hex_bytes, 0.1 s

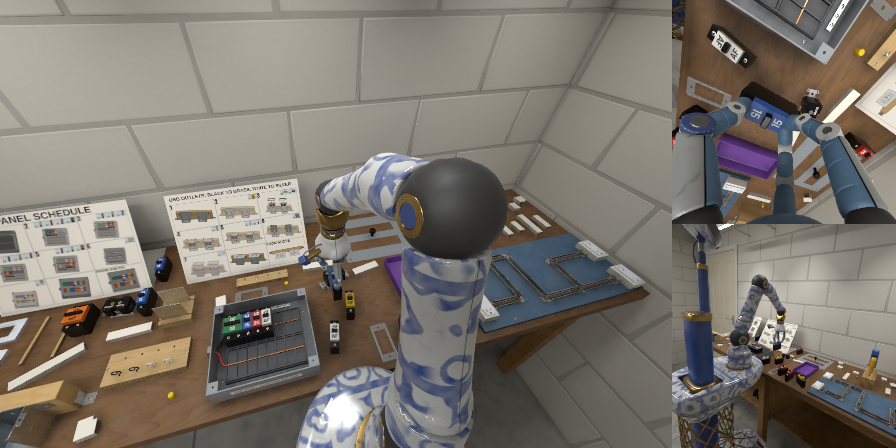R -8 577 446, 0 100 0, -22 0 98, 27, tips 0 -48 148, 6 5 146, -6 5 146. Base. Camera 1625, 0 67 74, 100 0 0

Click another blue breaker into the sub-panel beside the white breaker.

92C7D27EC8077EE7EAEA3800800800800800800800800800800800800
